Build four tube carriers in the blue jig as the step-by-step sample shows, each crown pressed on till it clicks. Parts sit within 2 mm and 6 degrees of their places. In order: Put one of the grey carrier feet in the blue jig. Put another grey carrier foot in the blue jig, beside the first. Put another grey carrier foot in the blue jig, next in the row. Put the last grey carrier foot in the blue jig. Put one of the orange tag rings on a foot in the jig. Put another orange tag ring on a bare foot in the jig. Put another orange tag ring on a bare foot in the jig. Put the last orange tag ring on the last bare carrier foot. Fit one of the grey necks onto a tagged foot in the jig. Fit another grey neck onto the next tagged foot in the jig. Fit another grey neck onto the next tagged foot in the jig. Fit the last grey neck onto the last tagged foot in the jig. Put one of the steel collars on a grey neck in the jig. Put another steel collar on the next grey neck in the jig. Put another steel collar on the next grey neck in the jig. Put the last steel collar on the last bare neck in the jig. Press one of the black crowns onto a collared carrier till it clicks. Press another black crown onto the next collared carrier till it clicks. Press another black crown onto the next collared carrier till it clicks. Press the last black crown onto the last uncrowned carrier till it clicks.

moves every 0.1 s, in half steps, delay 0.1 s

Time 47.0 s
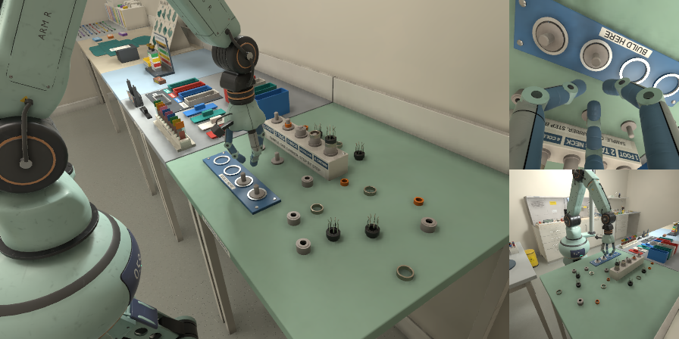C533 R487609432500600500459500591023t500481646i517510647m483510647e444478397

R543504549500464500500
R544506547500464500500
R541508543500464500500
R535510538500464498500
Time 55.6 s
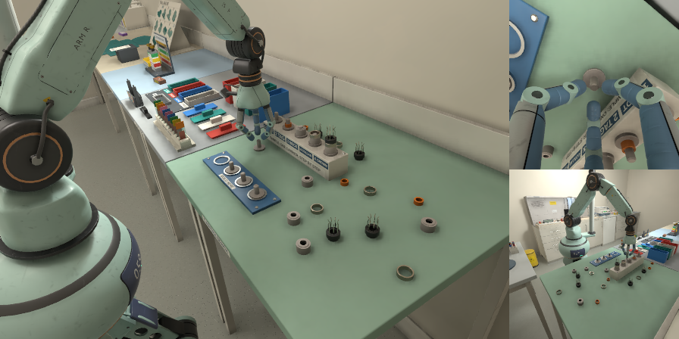C533 R490614468500600500587500550023t500481647i517510646m483509646e450492418

R500528500
R500514500502500500500
hold
hold
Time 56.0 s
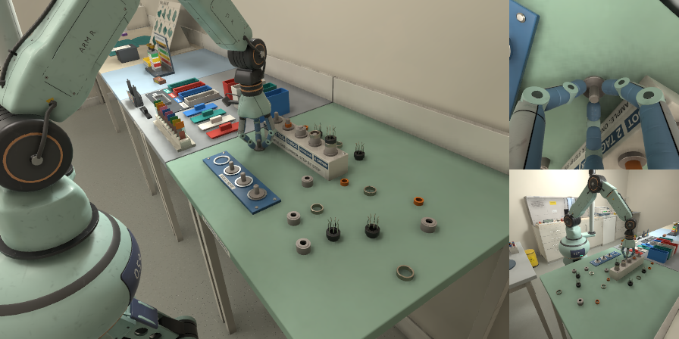C533 R490619468500600500587500550023t500481647i517510646m483509646e452495420

Rt500505500i496498500m504498500
hold
Rt500505500i496498500m504498500
Rt500505500i496497500m505498500
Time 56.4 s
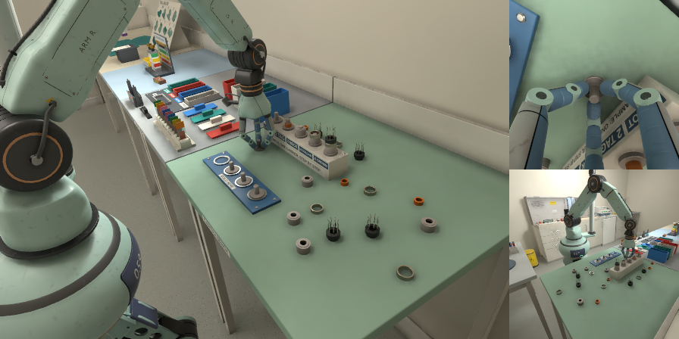C533 R490619468500600500587500550016t500485647i514508647m485508647e452495420

Rt500505500i496497500m504498500
Rt500505500i496497500m504498500
Rt500501499i499499499m501499499
Rt500503498i495497497m505497497
Rt500507496i491495494m510495494
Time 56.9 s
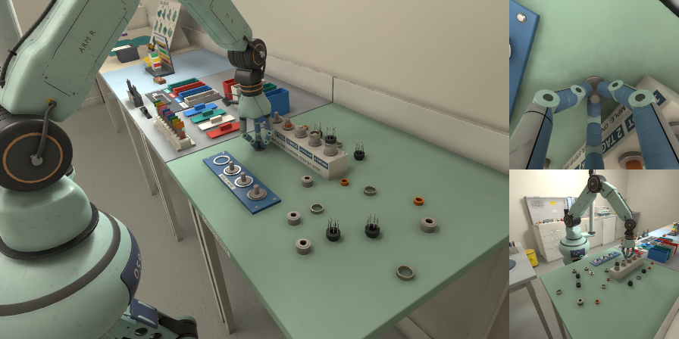C533 R490619468500600500587500550009t500489647i511506647m488507647e452495420

Rt500509495i489494493m511494493
R500498500500498500500t500508496i489494494m511494494
R500494500500486500500
R500488500500472500500
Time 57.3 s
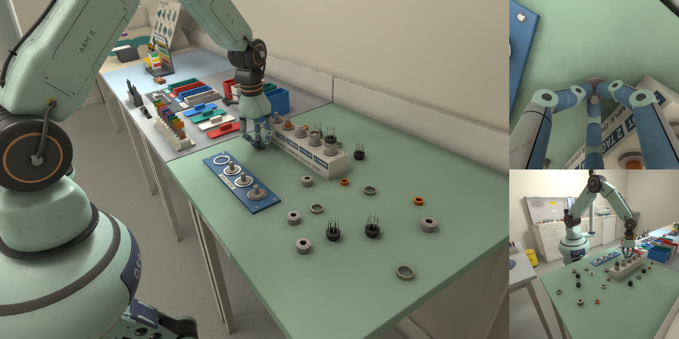C533 R490619468500600500587500550007t500490646i510506646m489506646e452495420

R493480496500466500500
R485476491500466500500
R473478482498466500500
R462484476498466500500
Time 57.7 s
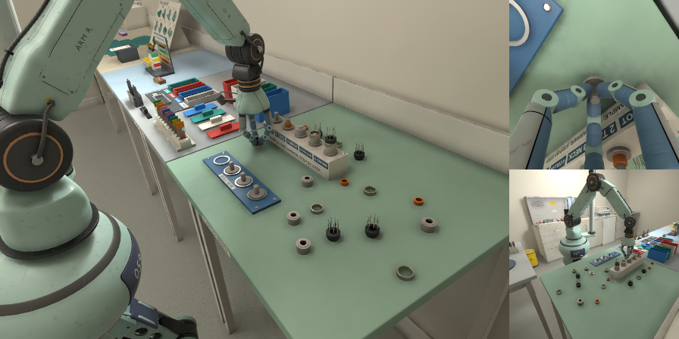C533 R489615468500600501573499569007t500490646i510506646m489506646e450492418

R458486475500466500500
R458490475500466500500
R456494475500466500500
R458496475500466502500
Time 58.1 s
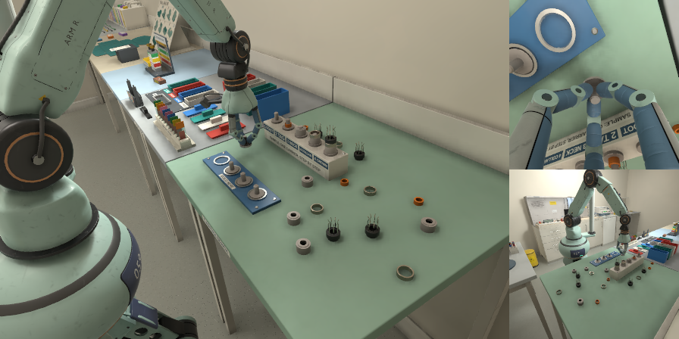C533 R480612462500600500552500585007t500490646i510506646m489506646e445486414

R456496473500466502500
R456498473500466500500
R462500476498466500500
R467498481498466500500
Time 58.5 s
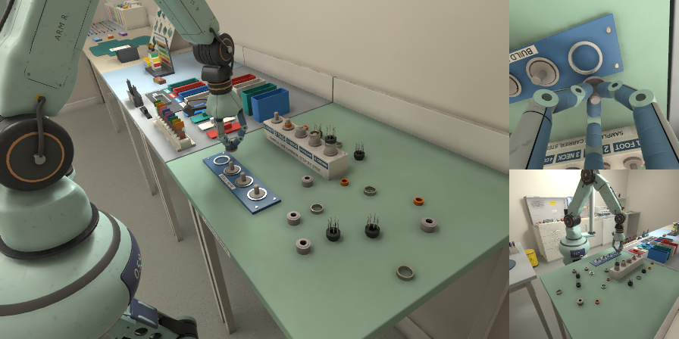C533 R470611456500600501528499596007t500490646i510506646m489506646e440481411

R474500487500466502500
R482500490500470502500
R491500494500482500500
hold
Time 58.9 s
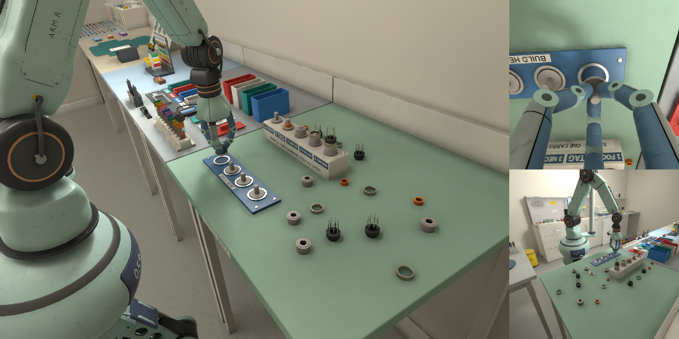C533 R464611453500600500504500600007t500490646i510506646m489506646e438479409

hold
hold
R500518498
R500534498
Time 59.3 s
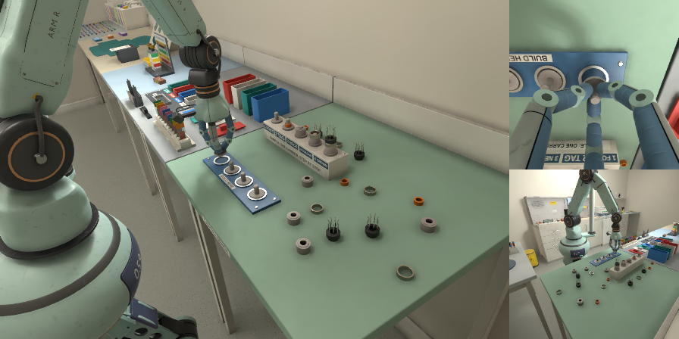C533 R464611453500600500501500600007t500490646i510506646m489506646e438479409

R500530498
R500518500t500506497i492496496m508496496
R500510500t500502499i497499499m503499499
Rt500499500i501500500m499501500
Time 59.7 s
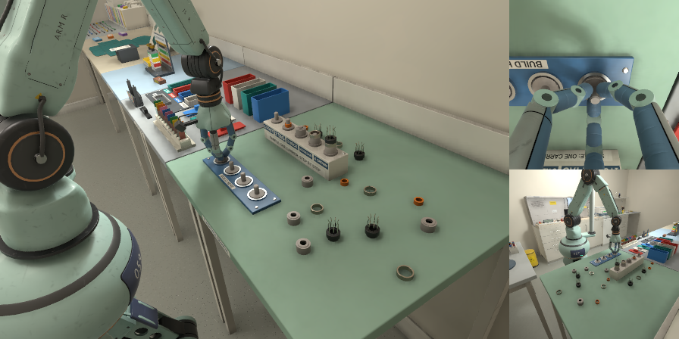C533 R464617453500600500501500600007t500490646i510506646m489506646e440482412

Rt500497500i503502500m497502500
Rt500495500i504502500m496502500
Rt500489500i509505500m491505500
Ri507504500m493504500
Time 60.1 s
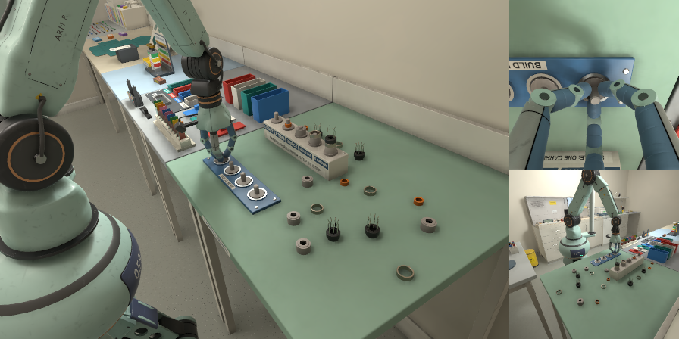C533 R464618453500600500501500600013t500487646i513507646m487507646e440482412

Rm495503500
hold
hold
R500498500
R500484500
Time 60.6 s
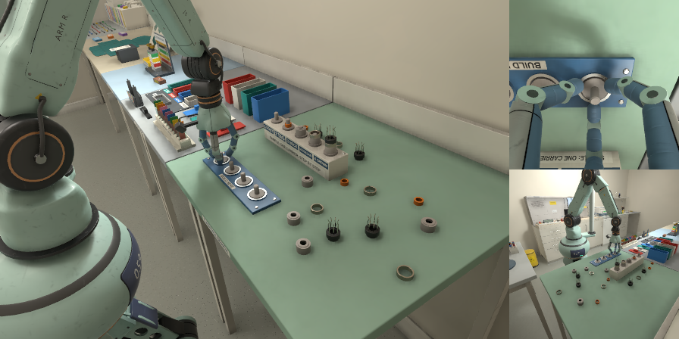C533 R464618453500600500501500600029t500477646i520511646m480511646e440482412

R502468502
R512454513
R525446527
R542450545
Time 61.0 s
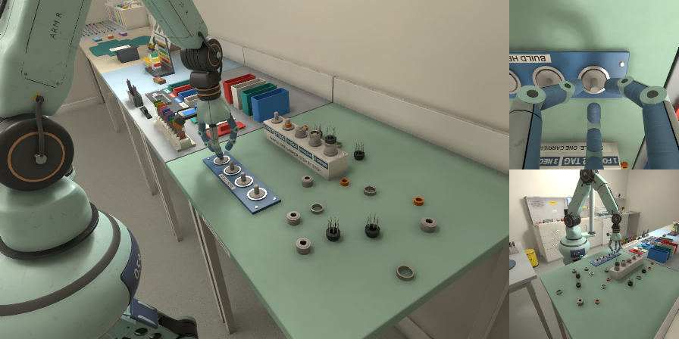C533 R465611454500600500501500600029t500477646i520511646m480511646e438479409

R555458560
R562466567
R564472570
R566482570
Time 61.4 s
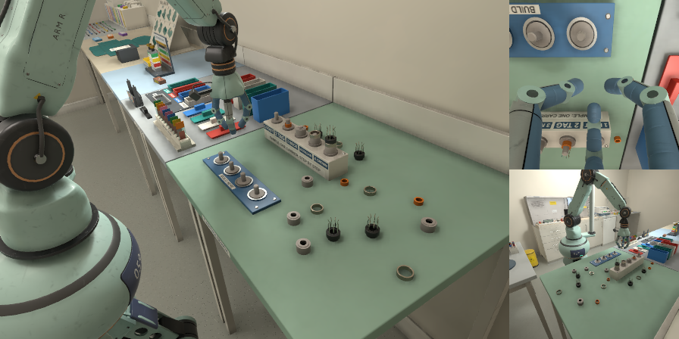C533 R476601466500600500501500600029t500477646i520511646m480511646e440482412

R568488570
R567494572
R565500572
R565506572
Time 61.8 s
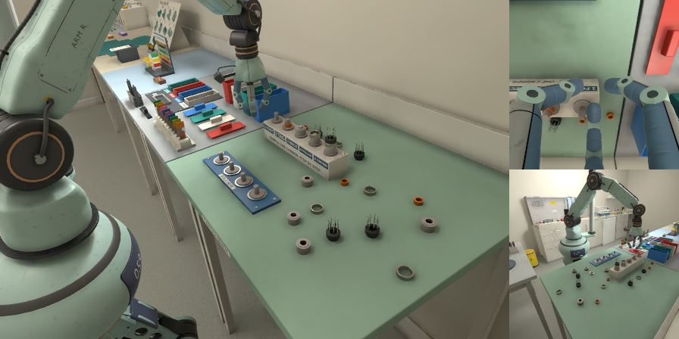C533 R491598481499600500501500600029t500477646i520511646m480511646e447492421

R565514572
R564528570
R561542565
R548552548
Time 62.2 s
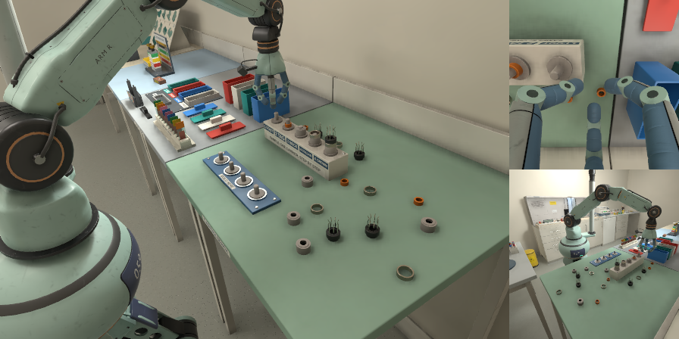C533 R505601497499600499501501600029t500477646i520511646m480511646e455512433

R532558533
R518550520
R508538510
R502520502
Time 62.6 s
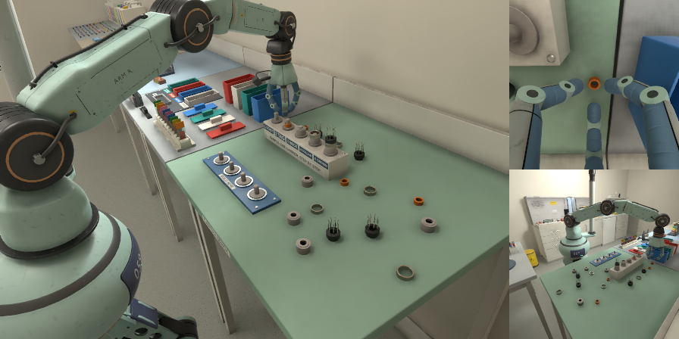C533 R513613505499600500501500600029t500477646i520511646m480511646e460532440

R500506500
R500500500
hold
R502502500
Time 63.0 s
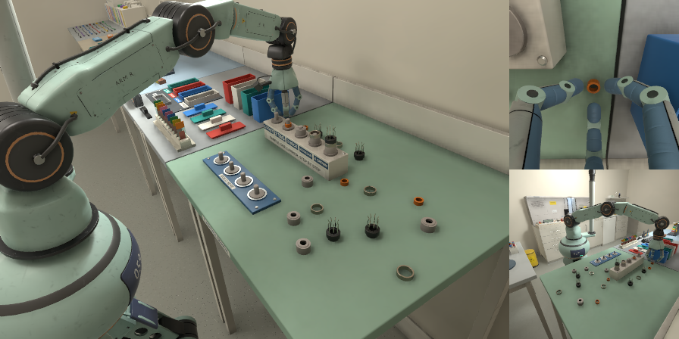C533 R513616505500600500501500600029t500477646i520511646m480511646e460533440

R504518501
R508532502
R506530503
R502518502
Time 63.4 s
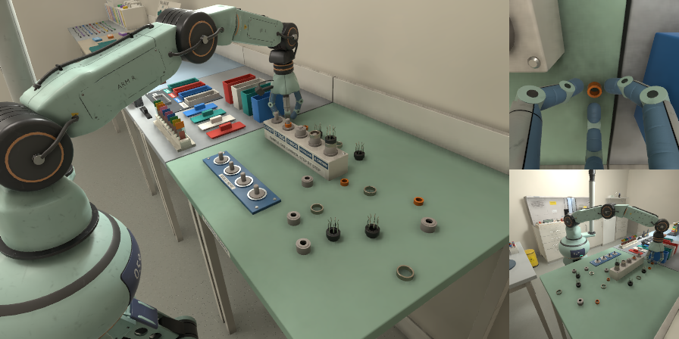C533 R515620506500600500501500600029t500477646i520511646m480511646e461536440

R500508500
hold
Rt500503499i495497498m505497498
Rt500506498i492496497m508495497
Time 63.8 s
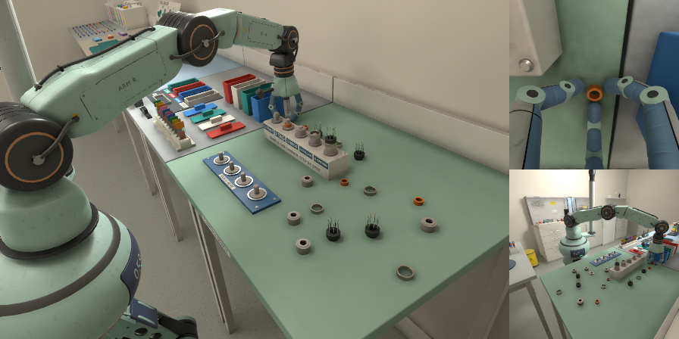C533 R514621506500600500501500600029t500477646i520511646m480511646e461538441

R500500500
R500490500i495497498
R500474500t500502500i497498499m503498499
R496456497
